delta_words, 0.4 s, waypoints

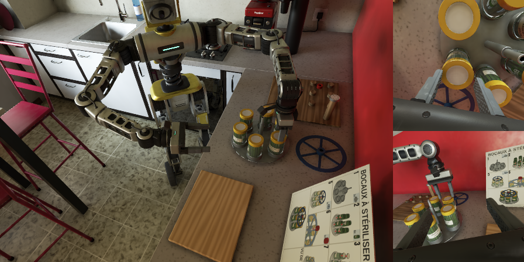R -29 615 546, 99 11 1, 1 0 -100, 95. L 256 706 628, 1 100 0, 11 0 99, 56. Base. Camera 1725, -7 73 68, 99 10 0

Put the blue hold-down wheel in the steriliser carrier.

R right 0 L right 77 up 20 away 70 tipnear 1 ccw 4 tipright 7 close 6 B500500500
